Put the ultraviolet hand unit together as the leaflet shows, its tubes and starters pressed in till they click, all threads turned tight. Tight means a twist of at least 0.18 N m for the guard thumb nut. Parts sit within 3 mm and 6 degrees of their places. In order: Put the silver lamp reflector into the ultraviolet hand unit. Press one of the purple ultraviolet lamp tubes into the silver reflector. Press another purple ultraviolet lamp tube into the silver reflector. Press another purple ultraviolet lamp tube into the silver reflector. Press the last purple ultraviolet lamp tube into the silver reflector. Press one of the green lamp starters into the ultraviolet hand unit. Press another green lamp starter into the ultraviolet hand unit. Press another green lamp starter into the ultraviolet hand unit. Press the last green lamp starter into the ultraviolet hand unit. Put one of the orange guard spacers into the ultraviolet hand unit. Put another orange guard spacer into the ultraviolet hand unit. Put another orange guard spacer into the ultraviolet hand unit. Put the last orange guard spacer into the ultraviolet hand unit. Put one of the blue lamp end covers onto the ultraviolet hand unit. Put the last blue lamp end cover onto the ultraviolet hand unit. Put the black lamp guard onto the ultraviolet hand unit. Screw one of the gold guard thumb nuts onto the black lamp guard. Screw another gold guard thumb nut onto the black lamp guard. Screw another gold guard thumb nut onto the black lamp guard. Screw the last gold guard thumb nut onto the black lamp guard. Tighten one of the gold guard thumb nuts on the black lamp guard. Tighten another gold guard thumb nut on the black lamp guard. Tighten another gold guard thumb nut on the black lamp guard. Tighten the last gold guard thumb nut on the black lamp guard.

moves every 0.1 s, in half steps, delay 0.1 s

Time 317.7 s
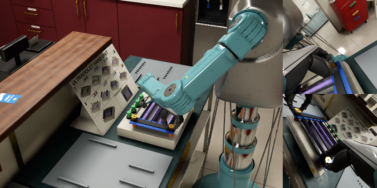C534 R554737596501600499400501504018t512531624i524563625m507566626e642688633 L528737539500600500403500525017t522467623i524435625m505436624e528664488

Rt506509498m499494498 Lt491483494i498509497
Rt505508498m499495498 L502498500500502502500
Rt504507498i499498499 Lt490485495i499507498m501506498
Rt502504499i500499500m500497499 L502498500500502500500t489486495m502505498
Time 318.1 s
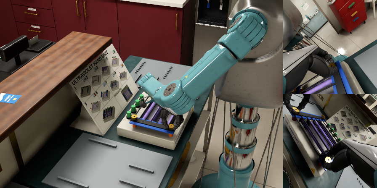C534 R554737596501600499400501506019t514531624i524563625m506566626e642688632 L528737539500600500403500526016t522467623i524436625m505436624e528664488

R499498504500498500500t500501500i500499500m501500500 Lt488486495
R500498502500478500500t500499500i500501500m500501500 Lt488487495i499506498
R500498502500442500500t500499500i500501500m500502500 Lm501504498
R500498502500410500500t499498500i500502500m500503500 Lt489487495i499505498m501505498
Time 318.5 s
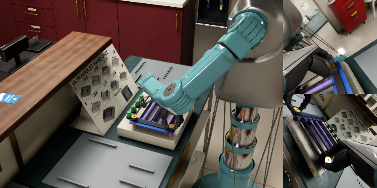C534 R554737596501600500400501500021t514529624i524564625m507567626e641688634 L528737539500600500403500526017t521468624i524436625m506435624e528664488

R500500502498394500500t499498500i500503500m500503500 Li499504499
R499500504498410500500t501502500i499500500m500497500
R501500504498452501500t502510498i499495499m500495499 Lt489485494i499505499m500506498
R502500499498506500500t503519495i499490498m500490497
